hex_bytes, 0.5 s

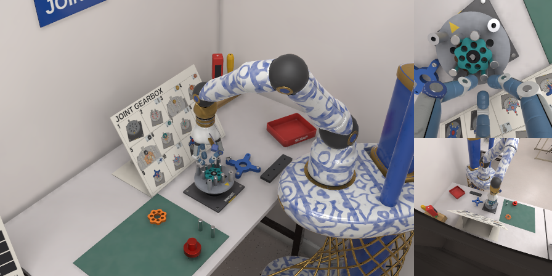R -7 1031 1194, 1 100 0, -98 1 22, 17, tips 0 -17 146, 14 8 146, -14 8 147. Base. Camera 1148, 0 62 78, 100 0 0

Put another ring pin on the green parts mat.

8138008E97E78077FDE18800800800800800800800800800800800800
